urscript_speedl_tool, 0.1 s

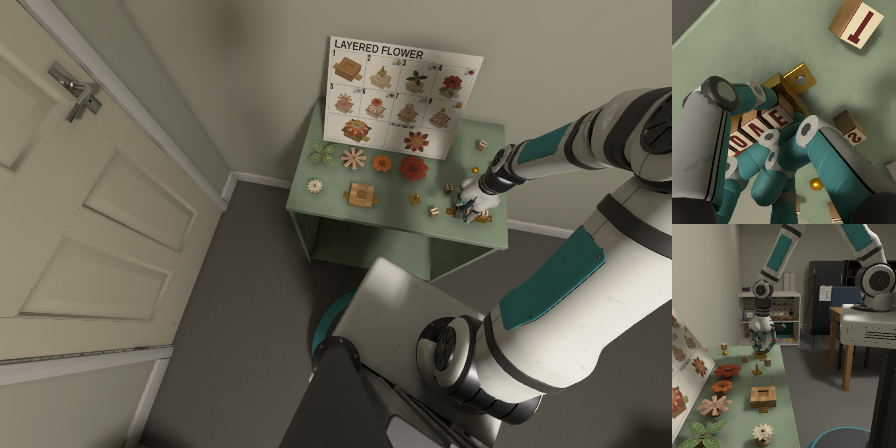R 384 744 346, 1 100 7, 20 -7 98, 15, tips 0 -24 146, -20 7 93, 6 9 147, -6 9 147, 13 4 122. Base. Camera 782, 0 93 36, 100 0 0

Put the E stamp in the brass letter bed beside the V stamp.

speedl(in_tool([0.004, 0.005, 0.000, 0.00, 0.00, 0.00]), a=5)
rq_move(254)
set_thumb([0.000, 0.000, 0.000])
set_index([0.000, 0.000, 0.000])
set_middle([0.000, 0.000, 0.000])
set_ring([0.000, 0.000, 0.000])
set_little([0.000, 0.000, 0.000])
set_base([0.000, 0.000, 0.00])
